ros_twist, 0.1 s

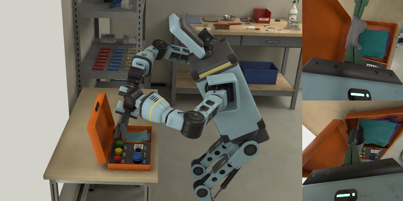R 550 200 140, 27 47 -84, -95 -2 -31, 1. L 543 309 140, 28 -46 -84, -95 -1 -31, 2. Base. Camera 379 2057 1052, 1 -91 -41, -100 -3 3

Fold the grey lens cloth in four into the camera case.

right_twist: {linear: {x: -0.075, y: 0.003, z: -0.057}, angular: {x: 0.00, y: 0.00, z: 0.00}}
right_gripper: {position: 0.000}
left_twist: {linear: {x: -0.079, y: -0.002, z: -0.060}, angular: {x: 0.00, y: 0.00, z: 0.00}}
left_gripper: {position: 0.000}
cmd_vel: {linear: {x: 0.000, y: 0.000}, angular: {z: 0.00}}
